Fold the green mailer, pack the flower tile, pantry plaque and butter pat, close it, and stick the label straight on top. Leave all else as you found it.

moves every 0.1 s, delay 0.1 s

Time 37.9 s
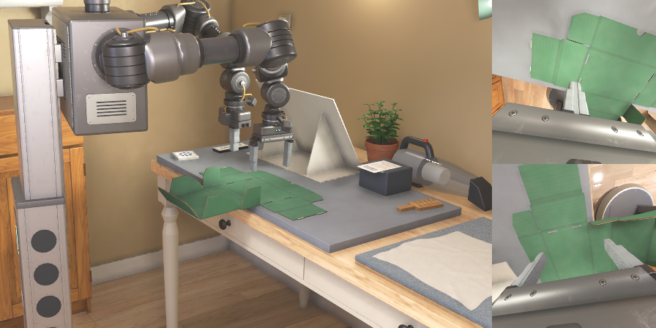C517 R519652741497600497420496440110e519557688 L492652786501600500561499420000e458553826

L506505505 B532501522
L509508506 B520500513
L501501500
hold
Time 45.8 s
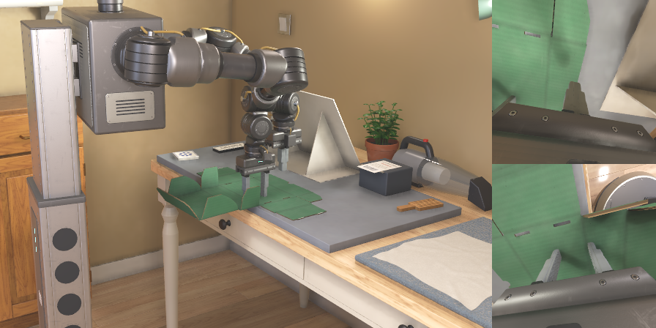C517 R510677742500600500418500443052e528575694 L530667781501600500583499556000e479574805

L479488487491500495500
L475493484490500494500
L474502483489500493500
L477510483489500493500
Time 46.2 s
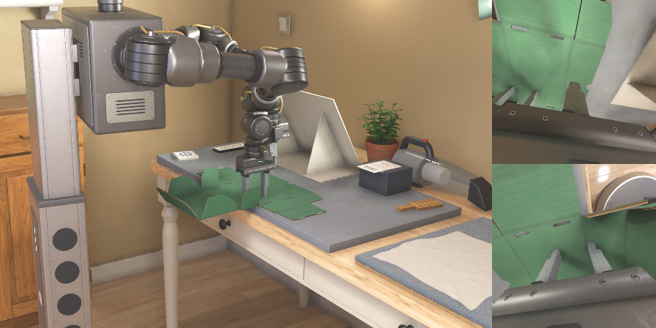C517 R510677742500600500418500443052e528575694 L521664775510599487583499556000e470576820

L480518486492500496500
L485521489495500498500
L492515494
L498507498
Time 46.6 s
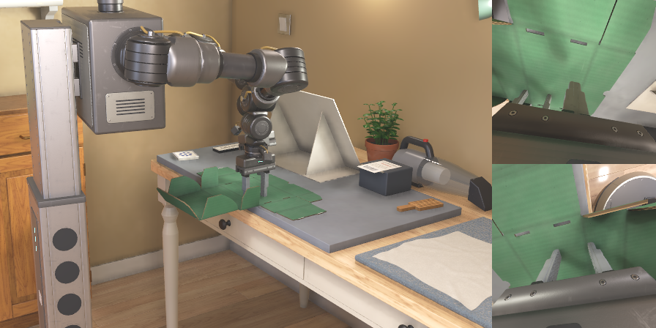C517 R510677742500600500418500443052e528575694 L514670770514597479583500556000e464583826

hold
L501501501
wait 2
R501508501 L517499512505499504500e516489485
R501509500 L532498523511499507500e530482469
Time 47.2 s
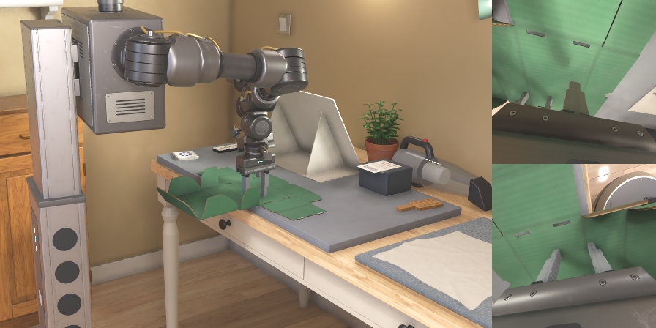C517 R510677742500600500418500443052e528575694 L514671771514597479583500556000e465582824

R500510500 L541497527513499509500e536481457
L540499527513499509500e537486449
L537502525510499507500
L530508522507500504500
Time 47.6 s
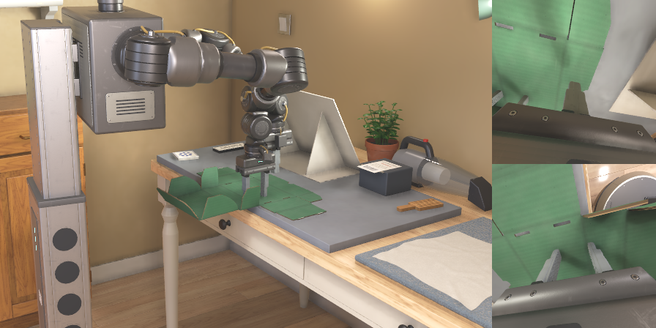C517 R510677742500600500418500443052e528575694 L530670782502600496582500558000e479576805

L519514515
L510517508
L505519503
L502518501
